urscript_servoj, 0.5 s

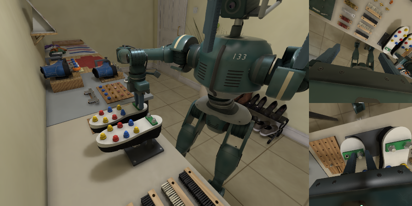R joints 80 61 -71 128 -87 101 -99, 352 -230 174, 0 1 -100, 25 97 1, 26. L joints 148 14 -131 60 -34 105 -148, 471 151 482, 0 0 -100, 0 -100 0, 110. Torso joints 371. Base. Camera 728 203 527, -63 -58 -52, -68 74 1
servoj([1.3911, 1.0722, -1.2336, 2.2315, -1.5238, 1.7585, -1.7349]) # right
rq_move(195) # right
servoj([2.5880, 0.2529, -2.2863, 1.0462, -0.5877, 1.8255, -2.5902]) # left
rq_move(0) # left
set_torso([0.371])
set_base([0.000, 0.000, 0.0000])

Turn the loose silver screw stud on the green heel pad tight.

servoj([1.3669, 1.0657, -1.2062, 2.2288, -1.5274, 1.7747, -2.5121]) # right
servoj([2.5879, 0.2528, -2.2865, 1.0459, -0.5878, 1.8264, -2.5903]) # left
